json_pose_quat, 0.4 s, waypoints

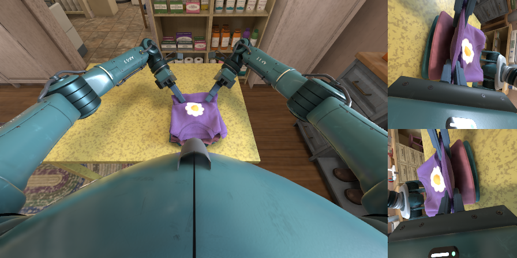R 522 -56 874, -48 58 -66, 81 1 -58, 8. L 519 48 872, -49 -57 -67, -81 1 58, 8. Base. Head 0 56. Camera 100 0 1281, 56 0 -83, 0 -100 0
{"right": {"position": [0.522, -0.056, 0.874], "rotation": [0.413, -0.704, -0.578, 0.001], "gripper": 0.008}, "left": {"position": [0.519, 0.048, 0.872], "rotation": [0.409, 0.703, -0.582, -0.007], "gripper": 0.008}, "base": [0.000, 0.000, 0.000], "head": [0.002, 0.979]}

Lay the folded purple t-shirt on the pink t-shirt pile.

{"right": {"position": [0.523, -0.056, 0.874], "rotation": [0.414, -0.704, -0.577, 0.002], "gripper": 0.031}, "left": {"position": [0.520, 0.048, 0.872], "rotation": [0.409, 0.703, -0.581, -0.008], "gripper": 0.031}}
